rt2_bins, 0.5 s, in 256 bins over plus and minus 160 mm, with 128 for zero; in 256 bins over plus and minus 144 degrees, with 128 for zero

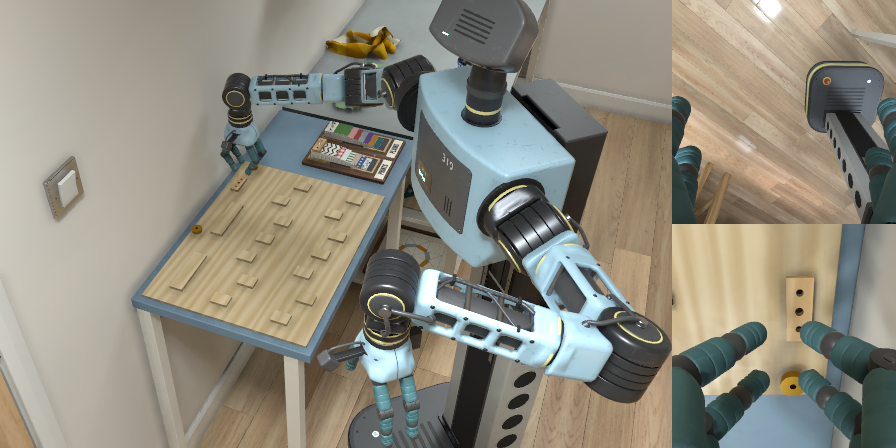R 332 -614 68, -1 0 -100, 75 -66 -1, 20, tips 18 -18 131, 19 18 131, -19 18 131, -19 -18 131. L 385 369 396, 0 0 -100, 0 -100 0, 112, tips 19 66 131, 19 -66 131, -19 -66 131, -19 66 131. Base. Camera 676 936 1288, -27 -69 -67, -94 35 2

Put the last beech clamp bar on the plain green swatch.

0 136 130 117 128 128 128 209 128 128 128 128 128 128 128 128 128 128 128 128 128 128 128 128 128 128 0 128 128 128 128 128 128 128 128 128 128 128 128 128 128 128
